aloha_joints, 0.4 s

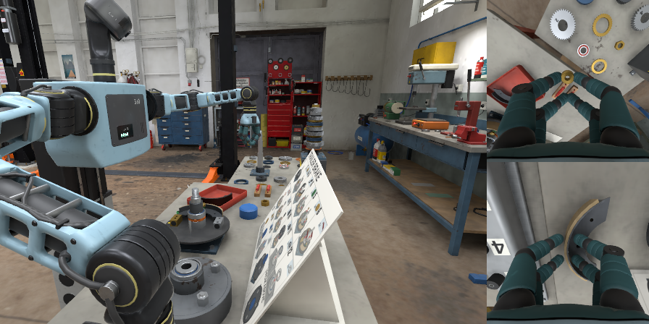R joints 80 77 -100 74 93 -70 -92, 444 -541 876, 0 0 -100, 1 100 0, 13, tips 19 -14 131, 19 16 131, -19 13 131, -19 -14 131. L joints 89 83 -82 99 91 -97 -128, 433 448 1040, 0 0 -100, 81 58 0, 13, tips 19 14 131, 19 -15 131, -19 -5 130, -19 5 130. Torso joints 732. Base. Camera 584 -749 1258, -15 96 -25, 99 15 -1
[1.553, 1.444, -1.428, 1.721, 1.590, -1.691, -2.242, 0.12, 0.019, 0.014, 0.131, 0.019, -0.015, 0.131, -0.019, -0.005, 0.130, -0.019, 0.005, 0.130, 1.392, 1.340, -1.747, 1.292, 1.628, -1.222, -1.613, 0.12, 0.019, -0.014, 0.131, 0.019, 0.016, 0.131, -0.019, 0.013, 0.131, -0.019, -0.014, 0.131, 0.732, 0.000, 0.000, 0.000]

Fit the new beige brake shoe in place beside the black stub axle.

[1.553, 1.444, -1.428, 1.720, 1.590, -1.691, -2.242, 0.00, 0.019, 0.002, 0.126, 0.019, 0.004, 0.123, -0.019, 0.011, 0.120, -0.019, -0.012, 0.121, 1.390, 1.340, -1.747, 1.292, 1.628, -1.219, -1.612, 0.01, 0.019, -0.006, 0.131, 0.019, 0.010, 0.131, -0.019, 0.004, 0.131, -0.019, -0.007, 0.131, 0.732, 0.000, 0.000, 0.000]
